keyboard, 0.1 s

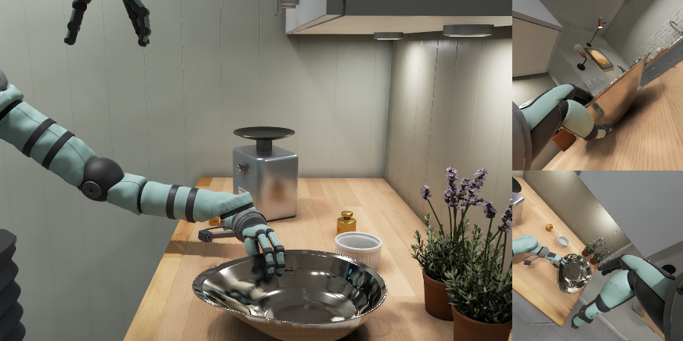R -202 -8 704, 0 100 0, 100 0 -1, 81, tips 13 -10 103, 18 89 104, 3 90 105. L 22 376 775, 22 69 -69, -34 72 60, 28, tips 12 -19 104, 18 -60 105, 4 -60 105. Camera 413, 0 24 97, 100 0 0

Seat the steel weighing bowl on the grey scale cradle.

L> f2 s2
